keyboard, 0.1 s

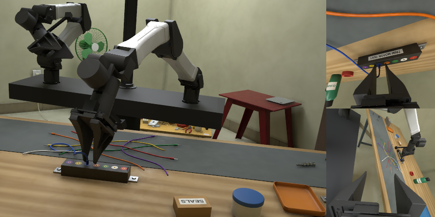R -344 178 1259, 61 55 -57, -34 -47 -81, 75. L -143 356 755, -19 78 -60, 95 -2 -32, 24. Camera 396, 2 28 96, 100 -9 0

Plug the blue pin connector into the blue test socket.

L> d2 w3
